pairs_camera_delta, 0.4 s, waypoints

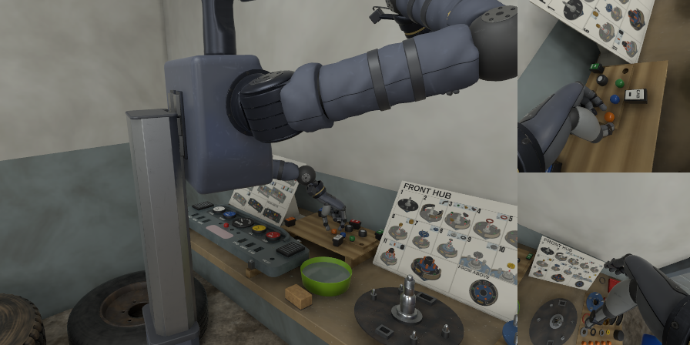R 388 -189 842, 3 96 27, 91 -13 39, 96, tips 15 -12 123, 21 106 124, 4 106 125, -13 107 122, -28 104 102. L 277 202 1345, 3 96 27, -99 0 11, 15, tips 15 -26 124, 15 -68 125, 7 -44 74, -10 -40 66, -22 -39 59. Base. Camera 1492, -3 -96 -27

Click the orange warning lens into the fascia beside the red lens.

R: position x=+0 y=+0 z=+0 | L: position x=+0 y=+9 z=+3 rotation rx=+0.1 ry=+0.0 rz=-0.1 grip=-1 thumb thumb_x=+0 thumb_y=-1 thumb_z=+0 index index_x=+0 index_y=+0 index_z=+0 middle middle_x=+0 middle_y=+0 middle_z=+0 ring ring_x=+0 ring_y=+0 ring_z=+0 little little_x=+1 little_y=+0 little_z=-1 | base forward=+0 left=+0 turn_left=+0.0
